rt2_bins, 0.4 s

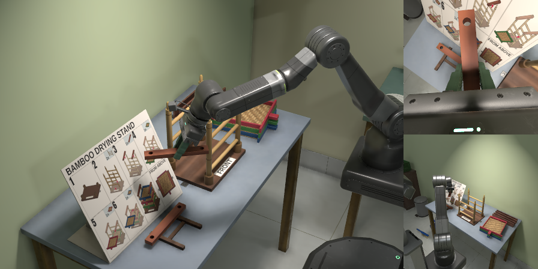R 618 498 255, 37 29 -88, 61 -80 0, 27. Base. Camera -87 1632 1253, 39 -72 -57, -88 -47 -1

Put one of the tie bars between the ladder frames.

0 147 81 162 128 128 69 255 128 128 128
